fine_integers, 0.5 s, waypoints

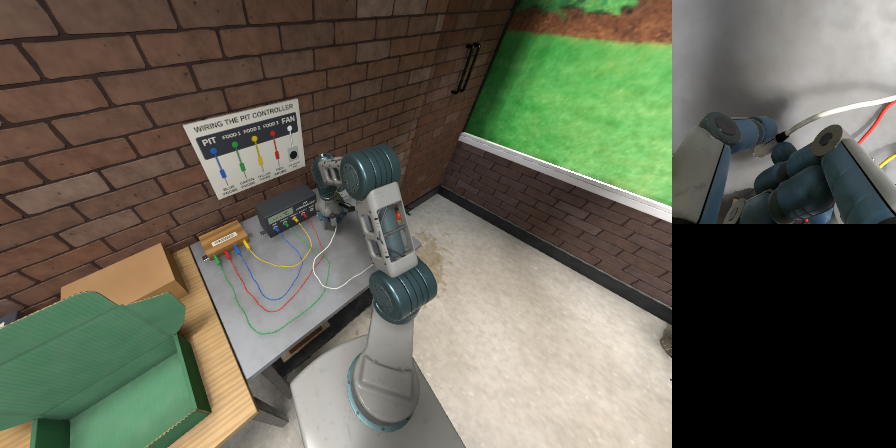R 627 -113 80, 11 -15 -98, 19 97 -13, 2, tips 0 -21 161, -16 0 125, 0 -1 147, 23 0 96. Base. Camera 14 131 738, 64 -27 -72, -39 -92 0
62749,-11329,7964,2793,29931,-2102,160,0,-2137,16053,-1610,0,12509,0,-77,14735,2283,0,9559,0,0,0

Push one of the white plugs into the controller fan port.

67857,-8672,6776,-4636,27339,-198,0,0,44,14957,-1904,0,12115,0,-1530,13653,2381,0,9819,3,0,-5
